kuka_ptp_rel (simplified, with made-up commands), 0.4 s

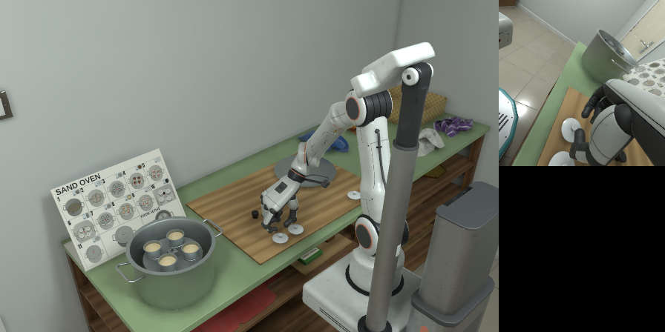R joints 16 14 128 29 64 -149, 452 22 56, 0 0 -100, 14 99 0, 14, tips 24 42 154, 25 91 156, 9 62 105, -14 57 93, -31 55 85. Torso joints 470. Base. Camera -504 925 1110, 67 -54 -51, -64 -77 -2

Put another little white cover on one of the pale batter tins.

PTP_REL {A1 -0.16, A2 4.27, A3 0.17, A4 3.98, A5 -3.91, A6 -2.56}
GRIP(13.8)
